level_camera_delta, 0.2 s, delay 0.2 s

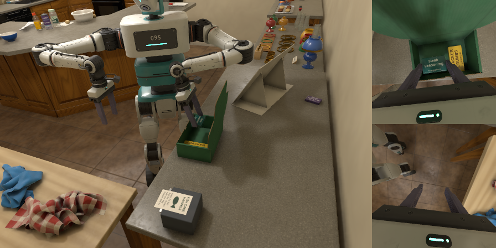R -400 629 952, 0 100 0, -33 -1 -94, 73. L 9 675 960, 31 95 -11, -33 0 -94, 79. Base. Camera 781, -4 59 81, 100 7 0

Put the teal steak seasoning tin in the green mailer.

R500500500 L499575500500500500495 B500500500
